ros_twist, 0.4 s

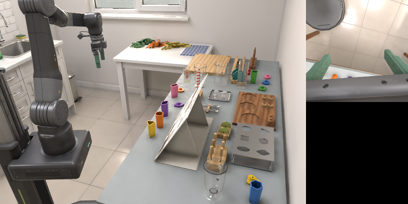R 201 427 1165, 0 0 -100, 0 100 0, 110. Base. Camera 554 -940 1685, -5 87 -50, 100 3 -6

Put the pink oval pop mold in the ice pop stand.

twist: {linear: {x: 0.003, y: -0.001, z: 0.000}, angular: {x: 0.00, y: 0.00, z: 0.00}}
gripper: {position: 0.110}
cmd_vel: {linear: {x: 0.238, y: 0.162}, angular: {z: -0.453}}
